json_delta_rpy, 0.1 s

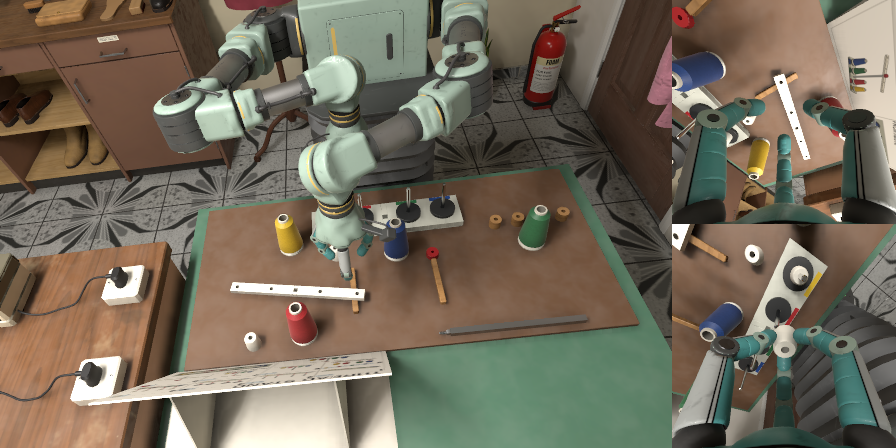R 342 -68 171, -1 -1 -100, -100 1 1, 22, tips 0 -18 146, 18 10 146, -16 9 146. L 555 -97 159, 0 0 -100, 100 -1 0, 50, tips 0 33 147, 28 -16 146, -28 -16 146. Base. Camera 1073 -63 878, -64 -5 -76, 6 99 -12

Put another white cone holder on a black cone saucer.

{"right": {"position": {"x": -0.4, "y": 4.4, "z": -2.9}, "grip": 0.05}, "left": {"position": {"x": -0.3, "y": 0.5, "z": 0.2}}}
